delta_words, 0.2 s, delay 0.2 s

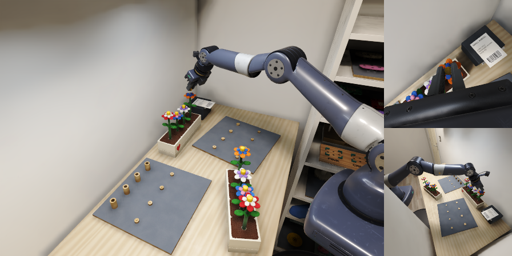R -10 492 1054, -36 82 44, 76 -1 65, 15. Base. Camera 733, 0 57 82, 100 1 0

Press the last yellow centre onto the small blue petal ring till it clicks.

R left 2 tipaway 0 close 10 B500500500
